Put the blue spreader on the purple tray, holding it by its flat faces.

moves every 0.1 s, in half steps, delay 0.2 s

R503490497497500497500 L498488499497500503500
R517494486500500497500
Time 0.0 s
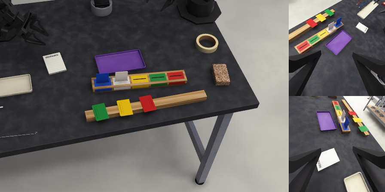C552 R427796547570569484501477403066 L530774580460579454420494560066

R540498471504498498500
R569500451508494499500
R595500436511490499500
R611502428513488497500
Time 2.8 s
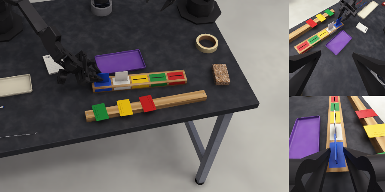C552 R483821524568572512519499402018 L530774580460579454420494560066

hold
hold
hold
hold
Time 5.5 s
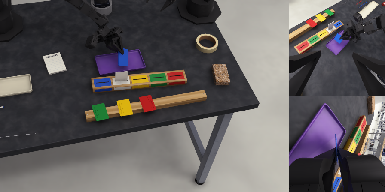C552 R504822558561571464562430465001 L530774580460579454420494560066

R504502501
hold
hold
R504492498498500499514
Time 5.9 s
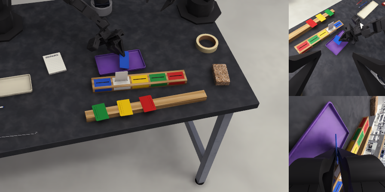C552 R504824558561571465563429467001 L530774580460579454420494560066

R503488497500500497528
R501474498498500496500
R500458500498500493531
R496456502
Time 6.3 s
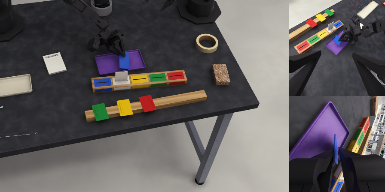C552 R504824558561571465563430467021 L530774580460579454420494560066

R492452506498500490526
R490454510
R486458514498498490518
R485462518
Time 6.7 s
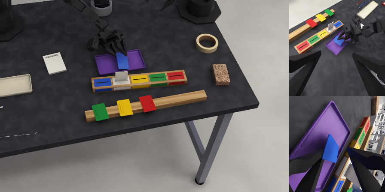C552 R502824558561571464562430466055 L530774580460579454420494560066

R481464520
R477458522
R471450523497498495500
R464430525
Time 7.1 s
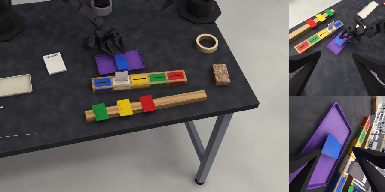C552 R499824560561571464562429465066 L530774580460579454420494560066

R458410525
R454386527
R456372526
R462376523
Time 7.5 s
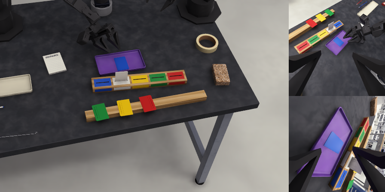C552 R491816564561571464563429467066 L530774580460579454420494560066

R473394520
R486424514
hold
hold
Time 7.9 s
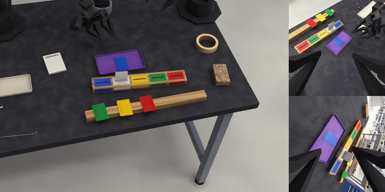C552 R486803567561570464563429468066 L530774580460579454420494560066

hold
hold
hold
hold
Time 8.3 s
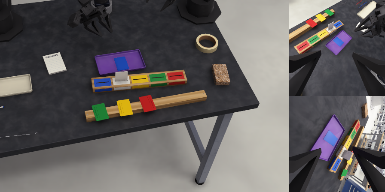C552 R485802568561571464563430466066 L530774580460579454420494560066

hold
hold
hold
hold
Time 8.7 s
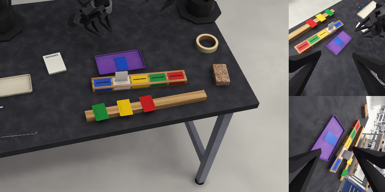C552 R485802568561571464563430466066 L530774580460579454420494560066

hold
hold
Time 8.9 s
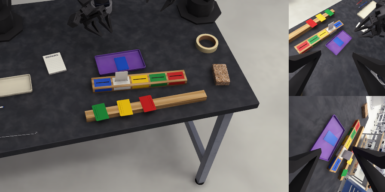C552 R485802568561571464563430466066 L530774580460579454420494560066

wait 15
R504466501
done
